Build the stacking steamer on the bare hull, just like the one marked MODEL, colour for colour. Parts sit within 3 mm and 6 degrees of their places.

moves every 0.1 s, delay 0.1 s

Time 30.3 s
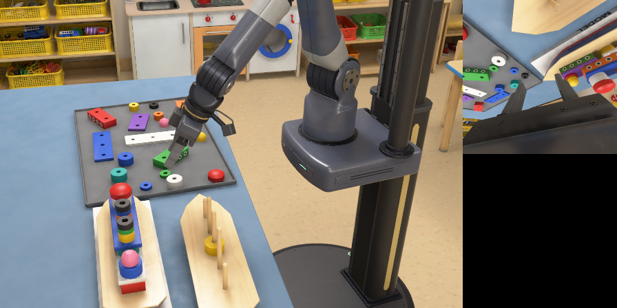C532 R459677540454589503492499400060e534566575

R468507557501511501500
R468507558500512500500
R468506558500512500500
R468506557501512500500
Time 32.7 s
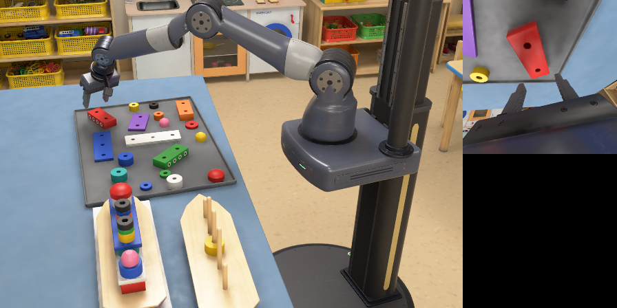C532 R388703664469588535425500434060e482619622

hold
hold
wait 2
R502498498
hold
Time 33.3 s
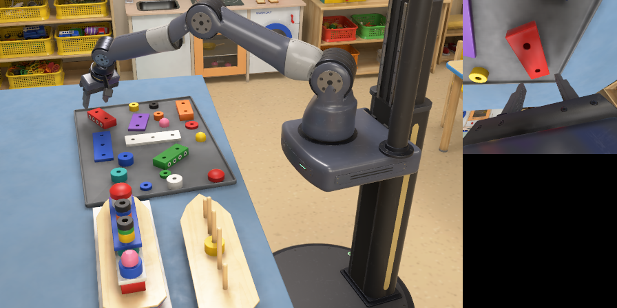C532 R388703663469588535425500434060e482618621

hold
hold
R501507500
R500515501
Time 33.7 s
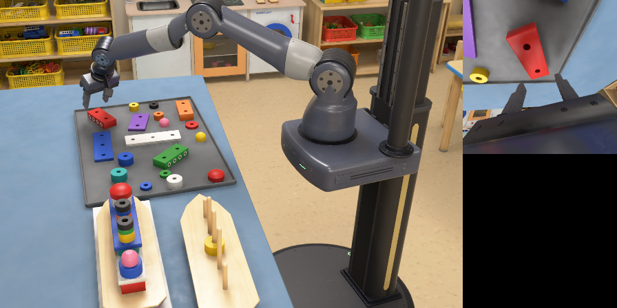C532 R388704663469588535425500434060e481619621

R500520501
R500521500
R501517500
R501511500
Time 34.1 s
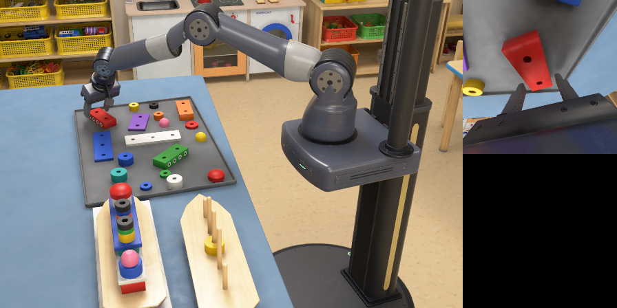C532 R388713663469588535425500434060e480624622

R501504500
hold
hold
R501499499500500500474
hold
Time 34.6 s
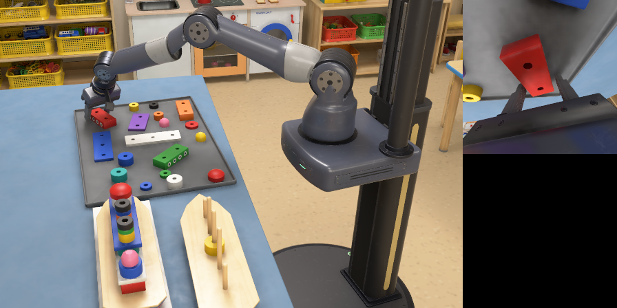C532 R388714663469588535425500434060e480625622

R501499500
hold
hold
hold
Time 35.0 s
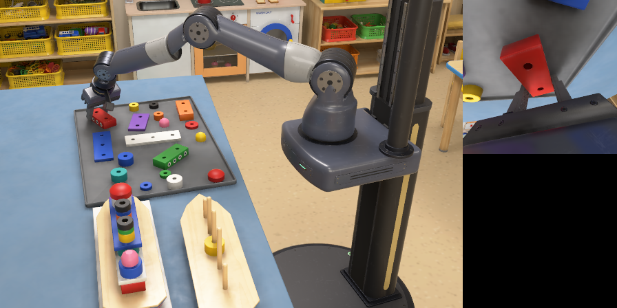C532 R388714663469588535425500434045e480625622

R501494500
R501485499
R505477492
R512474479500501500500
R520474465500502500500
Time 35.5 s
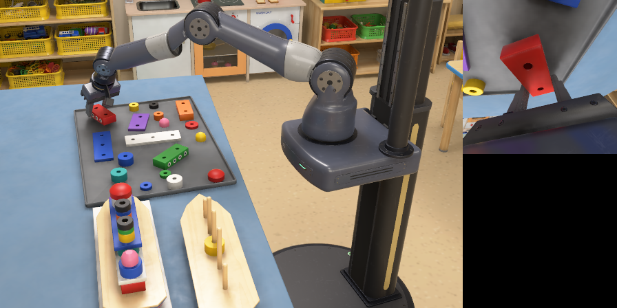C532 R389708661469588535425499434045e482617620

R527477454500503499500
R530482447500503499500
R532485444500504500500
R532486444500504500500
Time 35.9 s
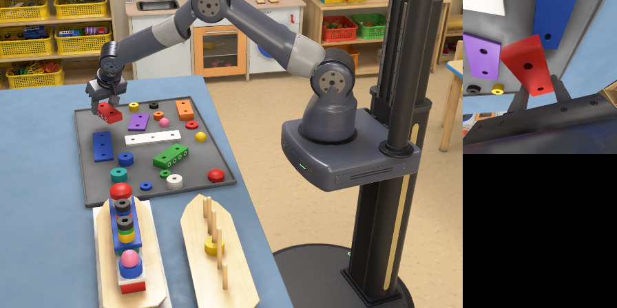C532 R401699640471588537422500437045e489598607

R532486443500504499500
R531487444499505499500
R531488444499505500500
R532488444500505500500
